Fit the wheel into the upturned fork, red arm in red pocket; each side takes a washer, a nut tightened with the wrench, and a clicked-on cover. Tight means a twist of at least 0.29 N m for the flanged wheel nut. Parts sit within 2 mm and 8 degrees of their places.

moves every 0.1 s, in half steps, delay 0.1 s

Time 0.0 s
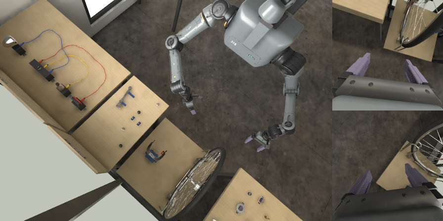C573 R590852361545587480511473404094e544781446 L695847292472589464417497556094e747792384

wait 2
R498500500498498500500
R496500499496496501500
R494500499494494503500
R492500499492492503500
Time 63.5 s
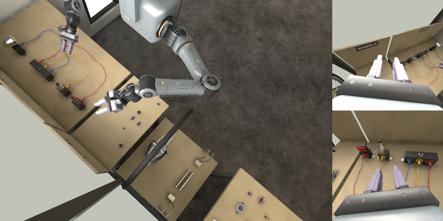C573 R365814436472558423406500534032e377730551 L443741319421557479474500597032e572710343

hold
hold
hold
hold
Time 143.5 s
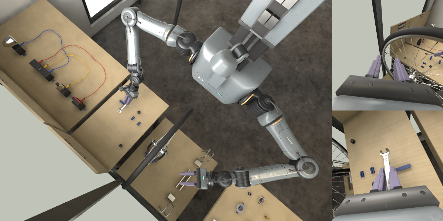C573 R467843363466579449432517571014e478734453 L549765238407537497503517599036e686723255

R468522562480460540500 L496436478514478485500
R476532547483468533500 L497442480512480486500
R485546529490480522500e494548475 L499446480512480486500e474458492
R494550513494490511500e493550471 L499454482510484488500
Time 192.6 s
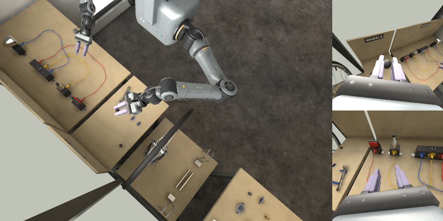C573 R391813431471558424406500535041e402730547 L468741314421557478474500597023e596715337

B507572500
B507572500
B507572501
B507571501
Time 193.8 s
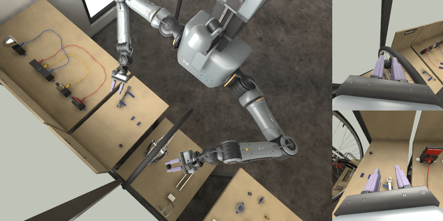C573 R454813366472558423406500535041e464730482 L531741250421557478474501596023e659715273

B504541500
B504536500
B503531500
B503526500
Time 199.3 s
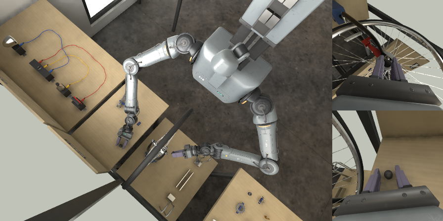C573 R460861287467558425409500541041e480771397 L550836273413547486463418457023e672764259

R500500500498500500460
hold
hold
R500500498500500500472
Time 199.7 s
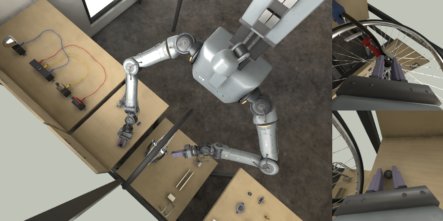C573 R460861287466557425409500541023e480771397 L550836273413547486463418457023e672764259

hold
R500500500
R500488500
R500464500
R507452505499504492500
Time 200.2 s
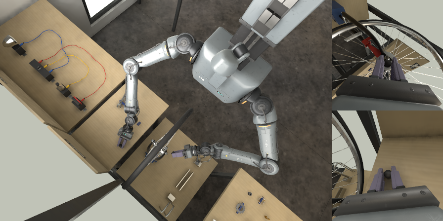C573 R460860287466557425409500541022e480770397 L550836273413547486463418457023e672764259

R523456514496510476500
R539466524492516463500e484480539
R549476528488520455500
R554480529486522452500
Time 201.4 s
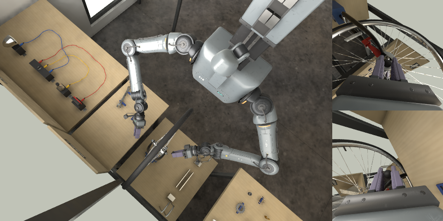C573 R489841302490558419471576558022e477765424 L550836273413547486463418457023e672764259

R554478529485522450500e508496533
R554478529485522450500
R549480528488522451500
R545486515489518459500
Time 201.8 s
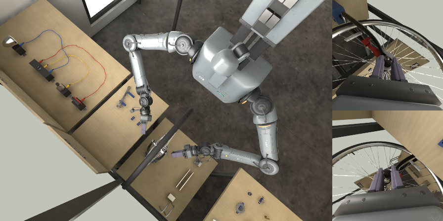C573 R501836309497552415512585551022e479764432 L550836273413547486463418457023e671764259

R540494495491512471500
R533500478495508483500
R521506470
R512508474
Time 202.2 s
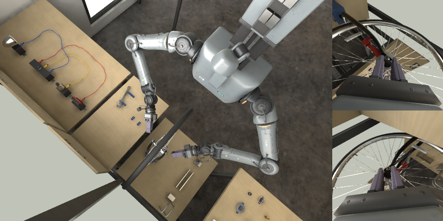C573 R510835309500547412537582543022e481768432 L550836273413547486463418457023e671764259

hold
hold
R500500502
hold
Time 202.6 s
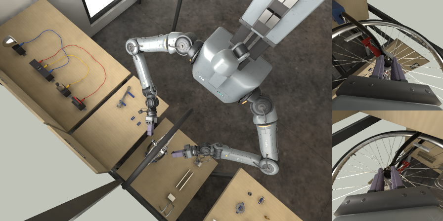C573 R511836306500547412537582543022e482771430 L550836273413547486463418457023e671764259

hold
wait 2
R500502498
R497504494
R496504490
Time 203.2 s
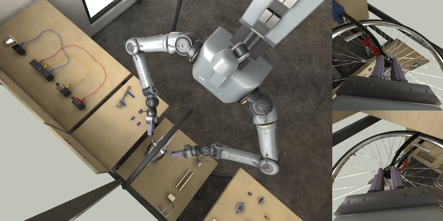C573 R511836305500547412537582543022e482771429 L550836273413547486463418457023e671764259

R496506490
R495506493
R495506493
R495506493
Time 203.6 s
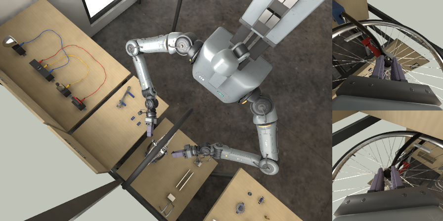C573 R511837304500547412537582543022e482772428 L550836273413547486463418457023e671764259

R496506490500498500500
R496506490
R497506492
R499506492
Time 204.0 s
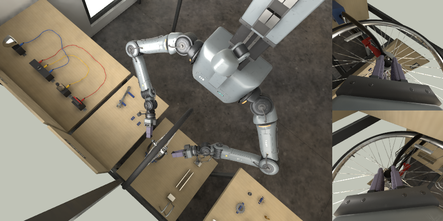C573 R510838302500547412537582544022e482772426 L550836273413547486463418457023e671764259

R498508490
R498506490
R501504492
R503504491
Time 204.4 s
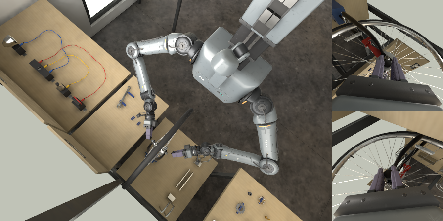C573 R509840300500547412537582544022e483774425 L550836273413547486463418457023e671764259

R507502491
R507500491
R507500493
R509500492
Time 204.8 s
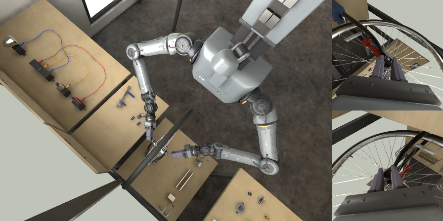C573 R510840298500547412537582544022e483775423 L550836273413547486463418457023e671764259

R511500492
R511500494
R511500494
R515500491
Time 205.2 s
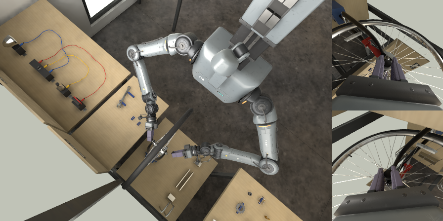C573 R512840296500547412537582544022e484776422 L549836273413547486463418457023e671764259

R518500489500498498500e498502486
R522500484
R525498481
R529498479
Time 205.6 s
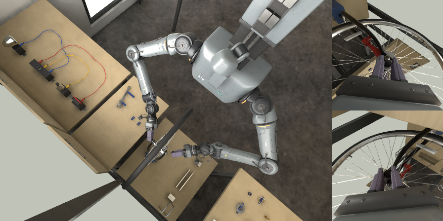C573 R512840296499548412537582544022e484776420 L549836274413547486463418457023e671764259

R532498476
R534498476
R532498476
hold
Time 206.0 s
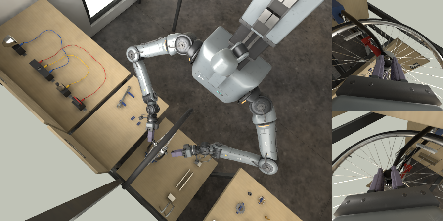C573 R512841296498548412537582544023e484777419 L549836274413547486463418457023e671764259

hold
R527498481
L505502491
L502504489
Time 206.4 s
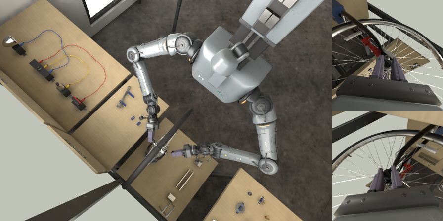C573 R513841295498548412537582544022e484777419 L549836274413547486463418457023e671764259

L500504488
L500506486
L500506488
L500504488
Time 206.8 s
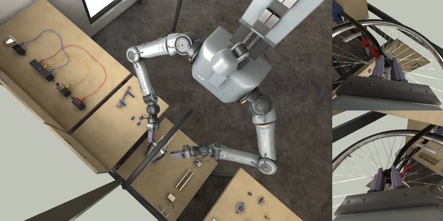C573 R513841295498548412537582544022e484777419 L547837273413547486463418457023e670765259

L500504488
L500506488
L500506488
L500506488
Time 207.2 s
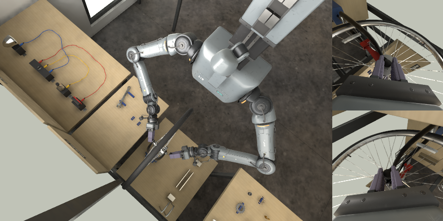C573 R513841295498548412537582544022e484777419 L546839271413547486463418456023e669766259

L500504488
L498504488
L498504490
L497504494
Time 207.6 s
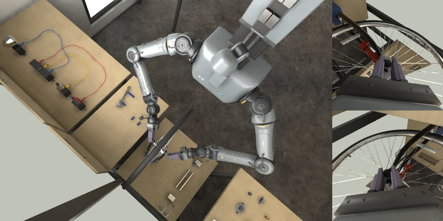C573 R513841295498548412537582544022e484777419 L544840270413547486463418457023e667767259

L497502496
L498502498
L498500500
L498500502
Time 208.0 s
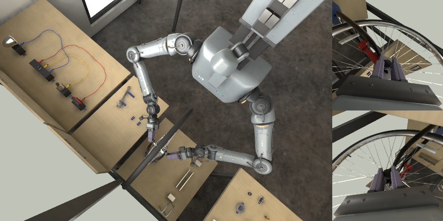C573 R513841295498548412537582544022e484777419 L542840271413547486463418457023e665768259

L498500502
L498500502e487500496
L498500500
L494498503502500500500
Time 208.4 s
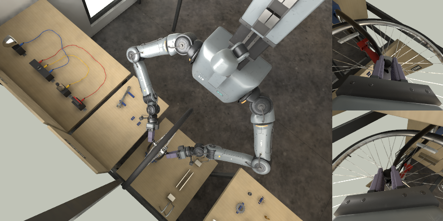C573 R513841295498548412537582544022e484777419 L541841272413547486463418457023e663768259

L491498508
L488498510
L484498513
L481498518
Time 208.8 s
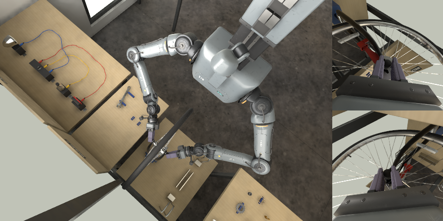C573 R513841295498548412537582544022e484777419 L541841272413548484463418456023e663769259

L477498520
L475498522
L477498522
hold
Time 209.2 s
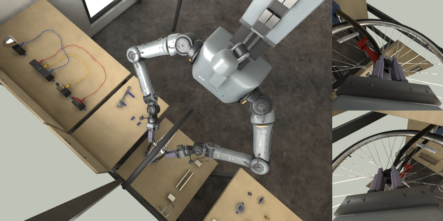C573 R513841295498548412537582544022e484777419 L539841273414548484463418456024e661770259

hold
hold
R520498486
R515498491
R508498499
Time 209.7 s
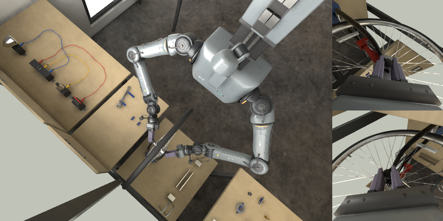C573 R513841295498548412537582544022e484777420 L539841273414548484463418456023e661770259

R502498502
R502498502
hold
hold
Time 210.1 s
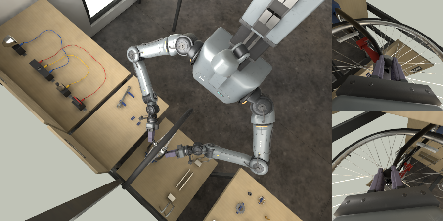C573 R513841295500547412537582544022e484776420 L539841273414548484463418456023e660770259

L484496515502504502519
hold
R501498504
hold
hold
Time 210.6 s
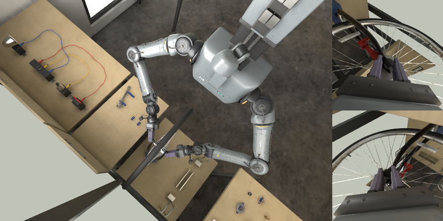C573 R513841295500547412537582544022e484776420 L539842274414549485461419456038e660770259

L479486508
L489484504
L503482495
R501498504 L522484486
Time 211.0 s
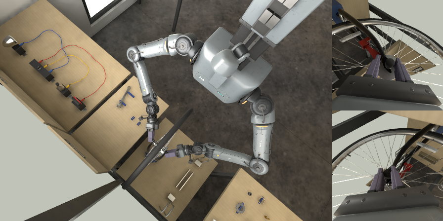C573 R513841295500547412537582544022e484776420 L539842274414549485462419456041e661770259

L541492477
L538500473
L524506472
L511508480
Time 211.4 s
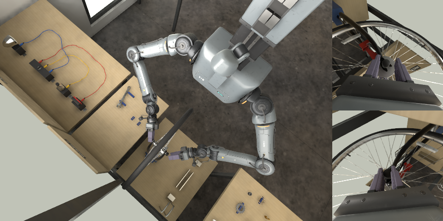C573 R513841295500547412537582544022e484776420 L546839269413548486462418456042e667766259

L502504489
L500502498
hold
hold
